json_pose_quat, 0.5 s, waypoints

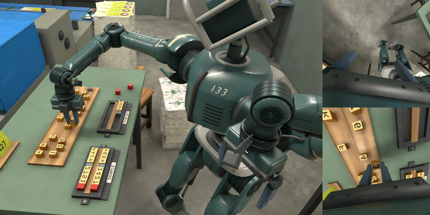R 462 -366 959, -1 0 -100, -83 56 1, 23. L 223 273 1192, 0 0 -100, 0 -100 0, 110. Base. Camera 548 459 1639, -41 -67 -62, -87 50 4
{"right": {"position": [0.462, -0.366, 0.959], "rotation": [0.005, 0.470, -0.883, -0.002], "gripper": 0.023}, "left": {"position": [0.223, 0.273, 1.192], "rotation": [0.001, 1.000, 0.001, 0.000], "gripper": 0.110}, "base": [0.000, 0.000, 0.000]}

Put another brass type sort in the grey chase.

{"right": {"position": [0.344, -0.371, 0.959], "rotation": [0.018, 0.471, -0.881, -0.029], "gripper": 0.015}}
